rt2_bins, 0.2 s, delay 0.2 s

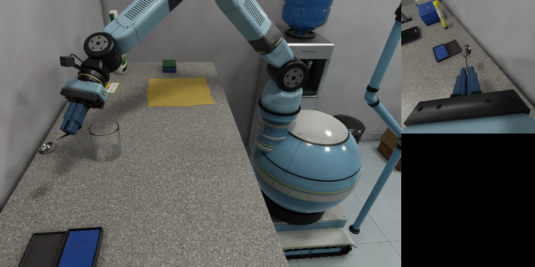R 892 473 141, 31 76 -56, 93 -35 4, 6. Camera 645 1060 526, -10 -81 -57, -99 10 4

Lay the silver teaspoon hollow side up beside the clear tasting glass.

0 130 102 111 123 131 150 244
